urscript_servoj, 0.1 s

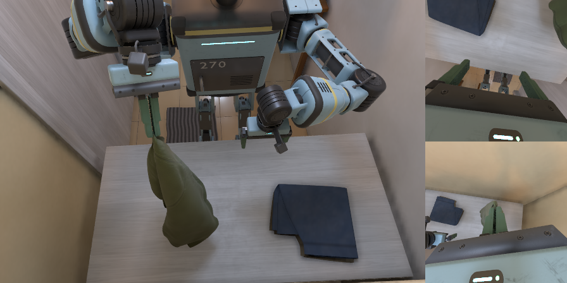R joints 139 23 -79 65 86 -101 20, 547 -173 702, 62 0 -79, 30 -92 24, 3. L joints 103 25 -73 101 -84 107 -103, 423 89 376, 0 0 -100, 0 -100 0, 110. Torso joints 506. Base. Camera 814 -56 1153, -46 -1 -89, 4 100 -3
servoj([2.4293, 0.3935, -1.3817, 1.1318, 1.4985, -1.7545, 0.3428]) # right
rq_move(248) # right
servoj([1.7944, 0.4389, -1.2779, 1.7575, -1.4691, 1.8701, -1.8021]) # left
rq_move(0) # left
set_torso([0.506])
set_base([0.000, 0.000, 0.0000])

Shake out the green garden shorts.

servoj([2.4248, 0.3776, -1.3762, 1.1066, 1.4869, -1.7517, 0.4712]) # right
rq_move(245) # right
